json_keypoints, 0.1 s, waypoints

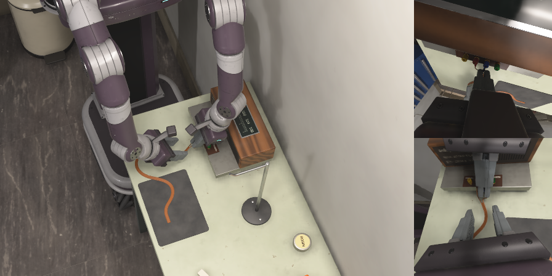R 442 -32 45, -11 67 -73, 99 14 -1, 40. L 444 28 44, -14 -36 -92, 99 -6 -13, 3. Camera 1291 -375 1782, -43 22 -88, 41 91 3
{"right": {"points": [454.8, -112.6, 132.9, 412.1, -36.1, 45.4, 472.0, -27.5, 44.7]}, "left": {"points": [461.7, 70.9, 154.7, 455.6, 27.3, 42.5, 433.2, 28.7, 45.4]}}

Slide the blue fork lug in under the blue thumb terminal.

{"right": {"points": [455.2, -113.1, 132.9, 412.3, -37.0, 45.3, 472.0, -27.9, 44.7]}, "left": {"points": [462.5, 74.4, 154.4, 455.0, 29.9, 42.7, 435.2, 31.1, 45.4]}}
